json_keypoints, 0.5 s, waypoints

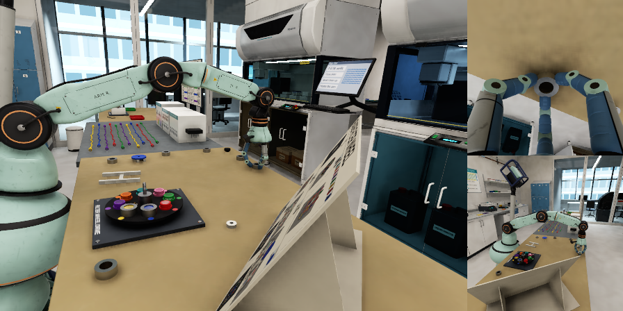R 635 -182 18, 0 0 -100, 25 97 0, 29, tips 0 -21 146, 20 12 146, -20 12 145. Base. Camera -86 -878 328, 63 73 -27, 76 -65 4
{"arm": {"points": [634.8, -182.1, 137.7, 629.0, -205.9, 17.7, 641.4, -158.6, 17.7], "thumb": [0.0, -20.5, 146.2], "index": [19.9, 12.4, 145.9], "middle": [-20.2, 11.6, 145.5]}, "base": [0.0, 0.0, 0.000]}

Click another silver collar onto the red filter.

{"arm": {"points": [593.7, -199.7, 167.7, 589.8, -216.5, 47.7, 598.5, -183.2, 47.7], "thumb": [0.0, 1.7, 134.2], "index": [-7.1, -5.0, 128.4], "middle": [5.3, -3.0, 129.7]}}
